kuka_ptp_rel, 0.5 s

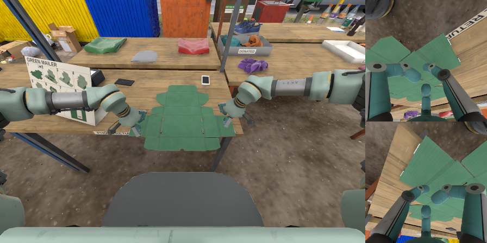R joints 100 42 -120 101 -113 61 127, 552 -221 862, 23 12 -96, -14 99 8, 9, tips 0 0 147, 16 10 108, -17 9 108. L joints 91 49 -107 114 -129 75 130, 501 216 862, 24 -11 -97, 16 99 -7, 10, tips 0 0 147, 17 -10 108, -16 -9 109. Torso joints 349. Base. Head 0 50. Camera 103 0 1379, 64 0 -77, 0 -100 0

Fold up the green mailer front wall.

R: PTP_REL {A1 -13.19, A2 2.82, A3 15.29, A4 -18.16, A5 20.50, A6 -11.96, A7 -4.73}
R: GRIP(9.8)
L: PTP_REL {A1 0.40, A2 -4.30, A3 -1.21, A4 6.83, A5 -0.52, A6 6.66, A7 2.93}
L: GRIP(9.8)
